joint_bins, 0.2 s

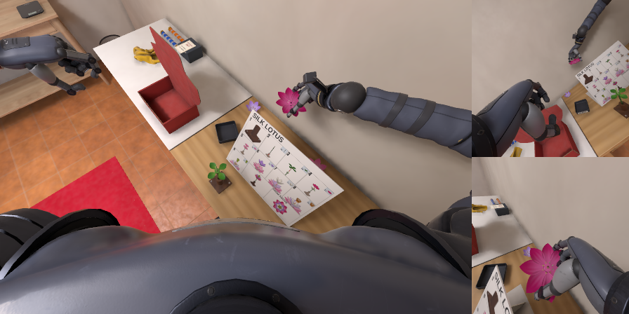R joints 64 62 -85 116 31 -47 97, 546 -201 316, 15 42 -89, 97 -25 5, 65, tips 15 -8 124, 15 100 125, 6 43 71, -10 40 63, -21 39 57. L joints 120 93 -115 107 -44 59 124, 443 346 494, 15 -31 -94, -48 81 -35, 17, tips 17 -25 107, 17 -69 108, 6 -44 75, -10 -40 66, -21 -39 59. Torso joints 917. Base. Head 0 66. Camera 110 0 805, 41 0 -91, 0 -100 0

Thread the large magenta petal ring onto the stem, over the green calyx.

138 135 129 144 142 122 110 132 128 128 128 128 128 128 128 128 128 128 128 128 128 128 128 128 128 128 128 128 128 128 44 128 128 128 128 128 128 128 128 128 128 128 128 128 128 128 128 128 128 128 128 128
